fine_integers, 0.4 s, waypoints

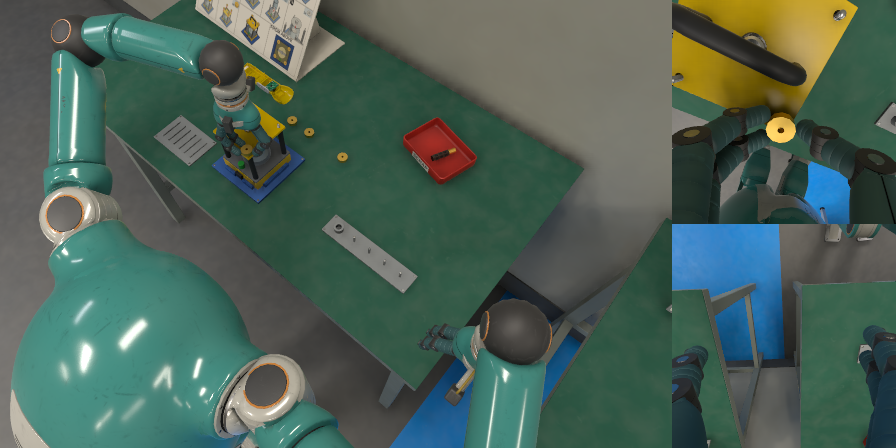R 322 -427 203, 1 1 -100, 0 100 1, 126, tips 0 -75 146, 12 74 147, -12 74 147. L 420 164 152, 0 0 -100, 37 -93 0, 21, tips 0 19 145, 12 -19 146, -12 -19 146. Base. Camera 97 -376 968, 33 31 -89, 65 -76 -2
32215,-42680,20327,21,31338,132,12610,0,-7490,14558,1152,7365,14673,-1152,7365,14673,42042,16398,15226,-30836,-5892,68,2096,0,1894,14471,1152,-1933,14615,-1151,-1892,14621,0,0,0

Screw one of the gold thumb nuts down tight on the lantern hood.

32201,-42684,20339,21,31335,134,12610,0,-7487,14560,1152,7360,14675,-1151,7360,14675,42150,16518,15255,-25427,-18447,66,2376,0,2044,14472,1151,-2034,14616,-1152,-1944,14618,-1,0,-1
